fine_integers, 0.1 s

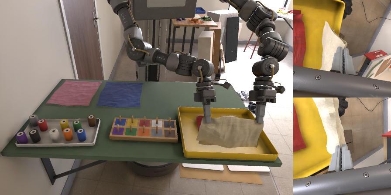R 671 2 153, 56 -6 -83, 79 -26 55, 2. L 735 192 163, 50 -24 -83, 79 -26 55, 2. Base. Camera 1188 -407 664, -80 23 -55, 27 96 1
67116,178,15262,21327,16079,6022,234,73503,19181,16285,21207,14999,3810,208,0,0,0

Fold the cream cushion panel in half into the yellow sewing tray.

68290,-188,14936,21295,16062,6068,0,74677,18817,15955,21190,14932,3848,76,-12,0,3
